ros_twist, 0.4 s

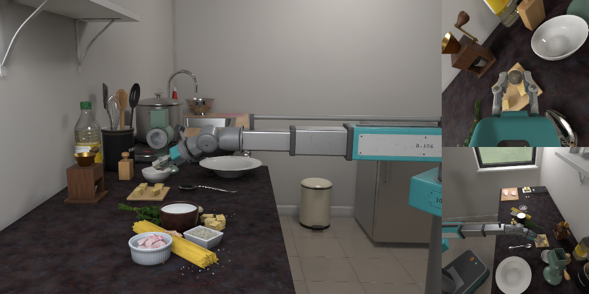R 616 -706 82, 42 -76 -50, -87 -19 -46, 25. Camera 1324 387 395, -65 -73 -19, -75 66 0

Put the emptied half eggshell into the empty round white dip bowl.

twist: {linear: {x: -0.085, y: -0.168, z: -0.023}, angular: {x: -0.27, y: 0.92, z: 0.34}}
gripper: {position: 0.024}
